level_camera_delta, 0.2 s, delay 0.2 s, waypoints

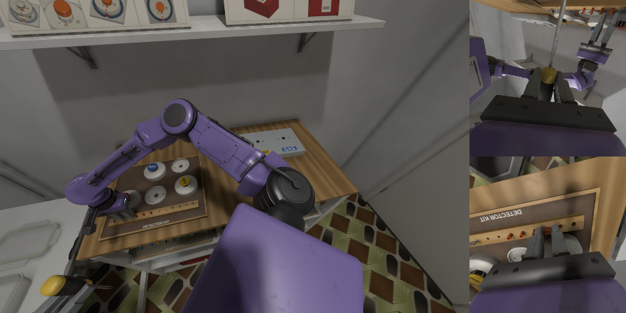R -411 595 219, 0 100 0, -97 0 -23, 20. L -344 453 10, 46 6 89, -89 0 46, 29. Base. Head -62 49. Camera 647, 0 76 66, 100 0 0

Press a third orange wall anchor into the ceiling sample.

R500508500500500500500 L500500500499501500471
